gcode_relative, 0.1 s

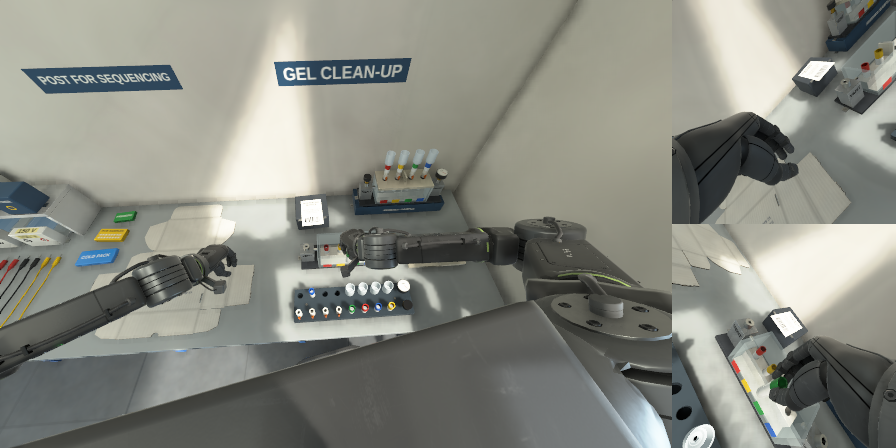R 397 -123 944, 0 0 -100, 98 22 0, 10, tips 12 26 105, 20 47 106, 5 49 105, -8 33 51, -18 33 45. L 412 197 980, 0 0 -100, -96 29 0, 12, tips 12 -27 105, 20 -52 105, 6 -51 105, -8 -34 55, -18 -33 50. Base. Head -14 56. Camera 122 -17 1530, 54 -13 -83, -24 -97 0

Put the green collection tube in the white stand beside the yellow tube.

T1 G91 G1 X13.3 Y-9.8 Z-2.5 A0.0 B-0.1 C-2.4 S0.0
T2 G91 G1 X0.0 Y0.0 Z0.0 A0.0 B0.0 C0.0 S12.6
